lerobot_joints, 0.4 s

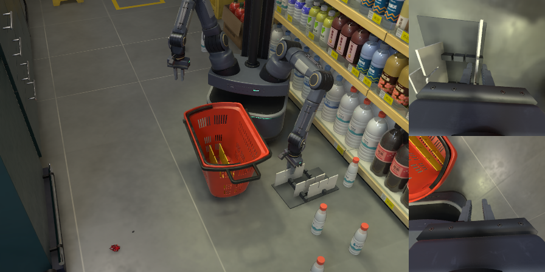R joints 5 2 -14 121 -24 52 -5, 321 -340 484, 0 0 -100, 0 -100 0, 24. L joints 29 77 5 80 -61 26 -23, 470 315 94, 0 0 -100, -77 -64 0, 22. Torso joints 31. Base. Camera 2052 240 1664, -73 -19 -66, -25 97 0
{"right_j1.pos": 4.8, "right_j2.pos": 2.4, "right_j3.pos": -14.1, "right_j4.pos": 121.0, "right_j5.pos": -23.5, "right_j6.pos": 52.3, "right_j7.pos": -4.9, "right_grip.pos": 22, "left_j1.pos": 29.4, "left_j2.pos": 76.9, "left_j3.pos": 5.3, "left_j4.pos": 79.5, "left_j5.pos": -60.7, "left_j6.pos": 26.1, "left_j7.pos": -23.2, "left_grip.pos": 20, "t1.pos": 30.9, "forward.pos": 0.0, "left.pos": 0.0, "turn_left.pos": 0.0}

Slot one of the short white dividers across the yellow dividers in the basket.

{"right_j1.pos": 4.8, "right_j2.pos": 2.5, "right_j3.pos": -14.1, "right_j4.pos": 121.0, "right_j5.pos": -23.5, "right_j6.pos": 52.3, "right_j7.pos": -4.9, "right_grip.pos": 22, "left_j1.pos": 29.4, "left_j2.pos": 77.0, "left_j3.pos": 5.4, "left_j4.pos": 79.4, "left_j5.pos": -60.6, "left_j6.pos": 26.2, "left_j7.pos": -23.3, "left_grip.pos": 0, "t1.pos": 30.9, "forward.pos": 0.1, "left.pos": 0.2, "turn_left.pos": 0.0}
